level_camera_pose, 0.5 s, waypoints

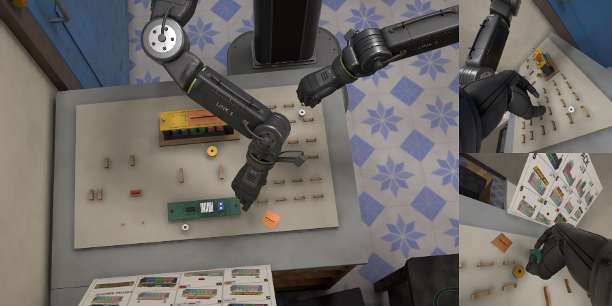R -17 1289 330, -2 100 -2, -52 -3 -86, 6, tips 15 26 91, 15 53 91, 5 36 62, -8 34 55, -18 33 50. L 119 1223 548, -12 98 -14, 96 15 23, 11, tips 12 -23 105, 13 -56 106, 5 -37 62, -8 -34 55, -18 -33 50. Base. Camera 1364, -5 95 32, 100 6 0
R496822333498600498448497414006t500500500i500500500m500500500r500500500l500500500 L530806387488598486596515523011t500500500i500500500m500500500r500500500l500500500 B500500500

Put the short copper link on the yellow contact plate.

R506830322500600500437500422005m500500501
